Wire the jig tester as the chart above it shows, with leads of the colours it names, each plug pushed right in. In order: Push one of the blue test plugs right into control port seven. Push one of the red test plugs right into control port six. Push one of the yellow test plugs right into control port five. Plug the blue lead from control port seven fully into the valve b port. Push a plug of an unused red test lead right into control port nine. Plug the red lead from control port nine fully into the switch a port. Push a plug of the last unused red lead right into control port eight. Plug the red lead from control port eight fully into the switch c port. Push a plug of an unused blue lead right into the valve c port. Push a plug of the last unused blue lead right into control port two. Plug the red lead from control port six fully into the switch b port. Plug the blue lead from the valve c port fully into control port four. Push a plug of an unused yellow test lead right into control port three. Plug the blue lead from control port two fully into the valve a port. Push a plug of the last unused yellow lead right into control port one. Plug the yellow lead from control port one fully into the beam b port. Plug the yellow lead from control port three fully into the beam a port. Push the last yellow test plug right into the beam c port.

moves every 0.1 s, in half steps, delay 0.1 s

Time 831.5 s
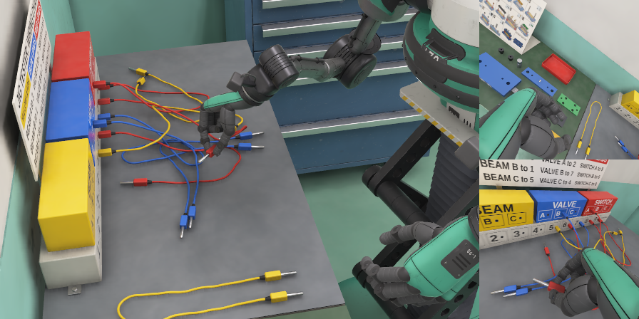C539 R478701516479593470423503564002t515534623i516557625m507545563r490542556l478541551e555692577 L538654395454557568558461572025t515474624i521433626m504433625r488432622l473431609e658606394

R484488613502520500500e531482550
R484490613502520501500e529482544
R482490613504520501500e528484539
R480490612502520501500e526486533
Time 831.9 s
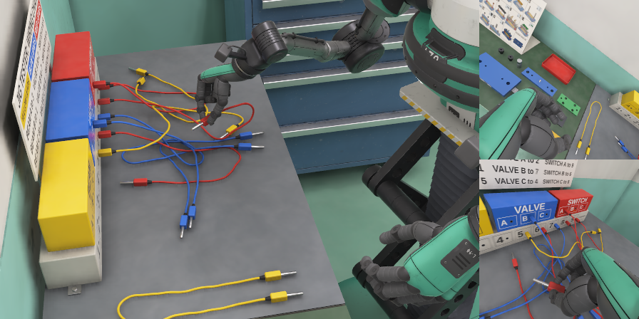C539 R475698539475593474432502574002t515534623i516557625m507545563r490542556l478541551e562688588 L538654395454557568558461572025t515474624i521433626m504433625r488432622l473431609e658606394

R476490611502520501500e521486526
R469492608502520500500e511488520
R462494606502520500500e497490513
R452496600502522501500e484492510
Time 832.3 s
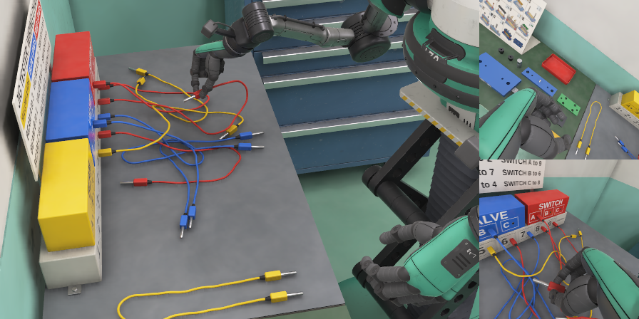C539 R470697561471593478443502582002t515534623i516557625m507545563r490542556l478541551e566686593 L538654395454557568558461572025t515474624i521433626m504433625r488432622l473431609e658606394

R445500596502522501500e473492507
R438502591502520501500e462490505
R433502588502520501500e454488505
R431502587502520501500e448486505
